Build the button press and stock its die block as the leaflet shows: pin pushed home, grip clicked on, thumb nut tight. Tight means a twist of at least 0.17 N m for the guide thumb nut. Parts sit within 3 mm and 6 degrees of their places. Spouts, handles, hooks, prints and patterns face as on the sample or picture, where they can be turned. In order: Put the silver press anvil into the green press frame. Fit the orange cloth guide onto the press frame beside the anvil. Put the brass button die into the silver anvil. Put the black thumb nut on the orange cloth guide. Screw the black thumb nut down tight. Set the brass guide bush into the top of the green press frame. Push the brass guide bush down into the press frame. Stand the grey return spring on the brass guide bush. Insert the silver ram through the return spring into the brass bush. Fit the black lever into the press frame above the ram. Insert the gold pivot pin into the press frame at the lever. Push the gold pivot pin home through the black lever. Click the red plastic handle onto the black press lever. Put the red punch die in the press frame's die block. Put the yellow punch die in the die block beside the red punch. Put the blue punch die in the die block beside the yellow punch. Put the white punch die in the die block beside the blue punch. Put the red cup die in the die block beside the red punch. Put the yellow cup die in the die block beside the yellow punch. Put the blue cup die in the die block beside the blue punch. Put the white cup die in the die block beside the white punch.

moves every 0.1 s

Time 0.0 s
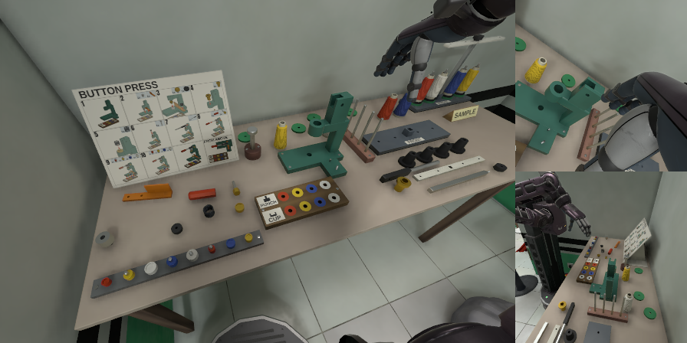C549 R564546341500600500485500599081t513490603i518589604m503590605r489590602l476588586e606524266

R499500500
Rm500499500
Ri498500500m500484499r500491501l500498501
R499499499i496500500m500463488r500464495l502480506
Ri496500500m501453468r502446473l505455497
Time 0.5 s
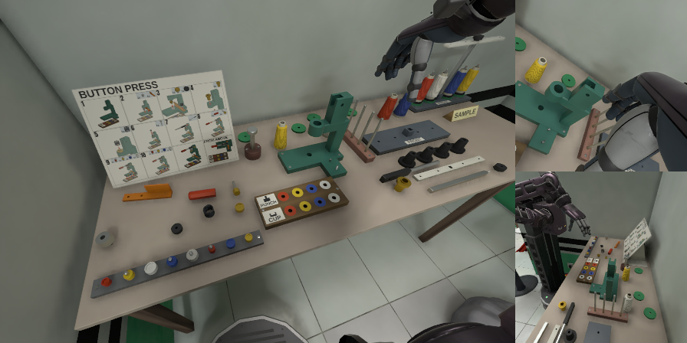C549 R564546341500600500485500599074t513490603i515589604m503563600r489566602l477576590e606524266

Ri497500500m502464463r502456456l506448473
Rm502483472l504466460
Rm501496488
Rm500499494l500500488
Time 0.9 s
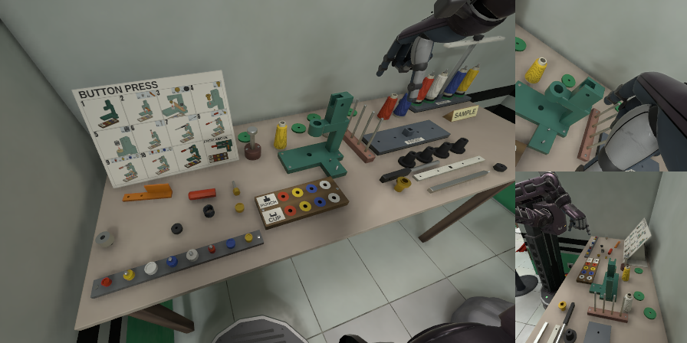C549 R564546340500600500485500599061t513489603i513589604m505537566r491533560l482532553e606524266

Rm500500496r500500498l501500498
Rr500500498l501500498 B499500505
B495499516
Rr500500498 B489497532
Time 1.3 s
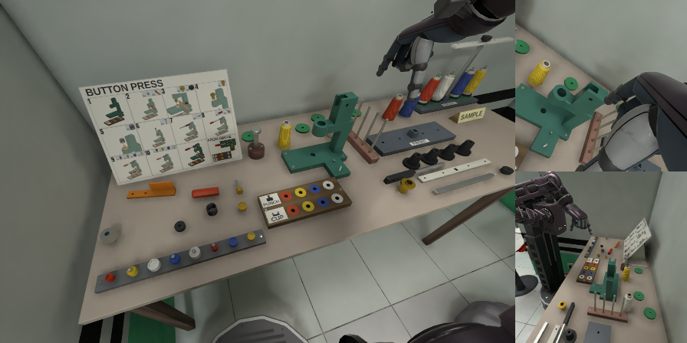C549 R564546340500600500485500599061t513489603i513589604m505537562r491533558l483532551e606524265

Rl500500499 B484495547
B481494559
Rr500501499 B479493567
B477493571
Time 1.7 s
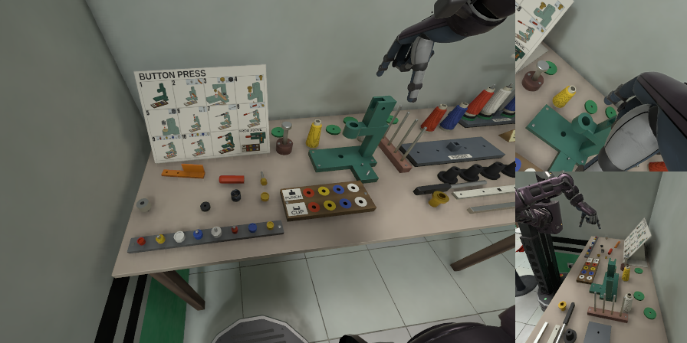C549 R564546340500600500485500599061t513489603i513589604m505537562r491533556l482532550e607524265

B478493570
B479494566
B481494558
B485495546
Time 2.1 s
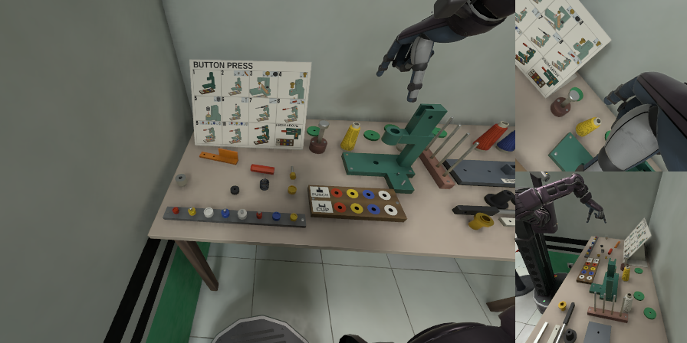C548 R564546341500600500485500599061t513489603i513589604m505537562r492534556l482532550e606524265

B490497532
B495499516
hold
hold
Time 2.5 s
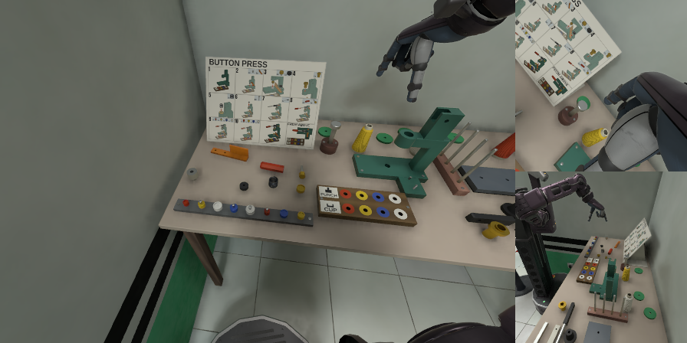C549 R564546340500600500485500599061t513489603i513589604m505537562r492534556l482532550e606524266

R499500500
hold
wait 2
R496500502
R490501507501500500500
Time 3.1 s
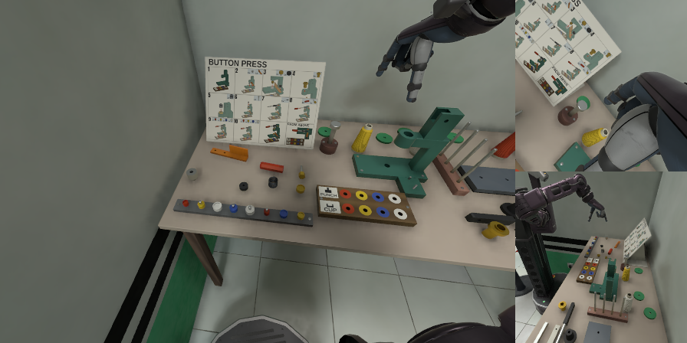C549 R564546341500600500485500599061t513489603i513589604m505537562r492534556l482532550e605523266

R482503514502500501500
R473507521503499502500e489496519
R463511526503498504500e485498526
R452517530503497506500e480499532
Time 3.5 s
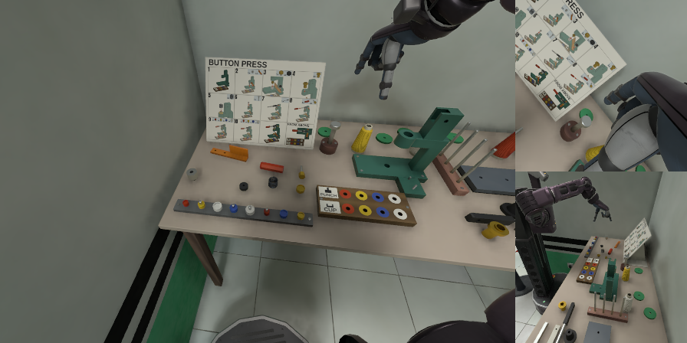C548 R554549349497600503484497599061t513489603i513589604m505537562r492534556l482532550e601521274

R440523531502495508500e475501537
R430530529501494511500e471507542
R421537524500492514500e468515544
R414543517498491517500e466524545
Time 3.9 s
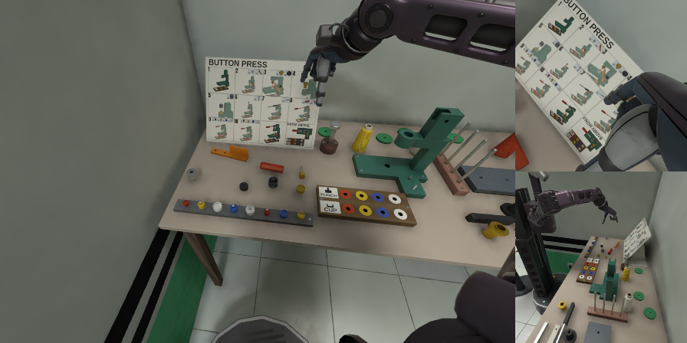C549 R527560360483599503477493597061t513489603i513589604m505537562r492534556l482532550e589523290

R411546508495491519500e464530543
R412546498493491521500e464536539
R415544490492491522500e466540533
R422540483490492522500e468541527
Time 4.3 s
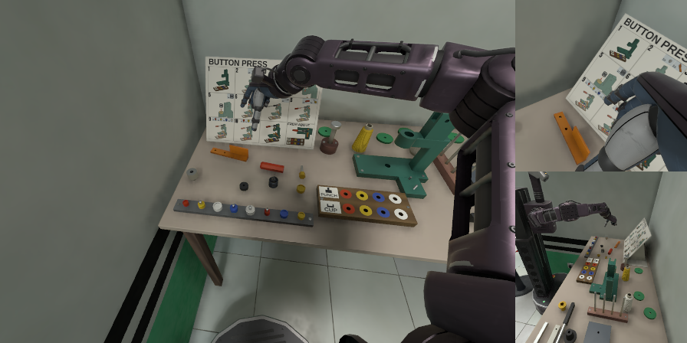C549 R491578360458590490466495594061t513489603i513589604m505537562r492534556l482532550e574536305

R432534479490494520500e471540521
R444526479490496518500e478538514
R457519481491497515500
R471512486494498511500
